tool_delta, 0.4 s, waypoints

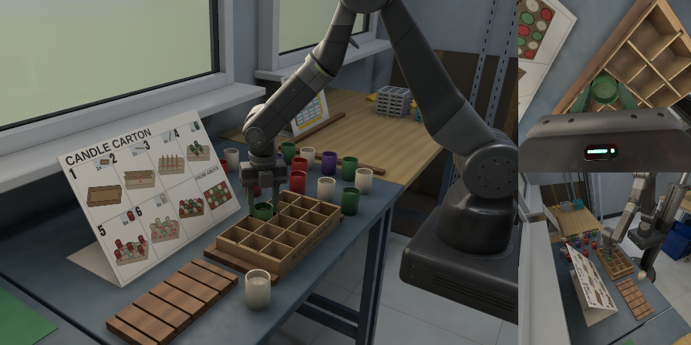R 13 557 1008, 1 100 1, 98 -1 18, 48. Base. Camera 625, 0 41 91, 100 -1 0

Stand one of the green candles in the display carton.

R500500501500500500516 B500500500
